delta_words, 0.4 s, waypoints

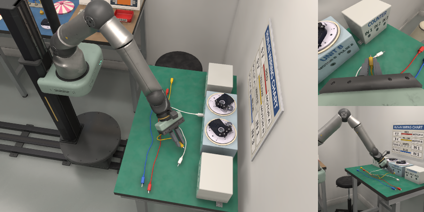R 91 982 563, 45 72 -53, -77 0 -64, 12. Camera 1042, 0 79 61, 100 0 0

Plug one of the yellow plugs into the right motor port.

R right 40 away 45 ccw 21 close 12
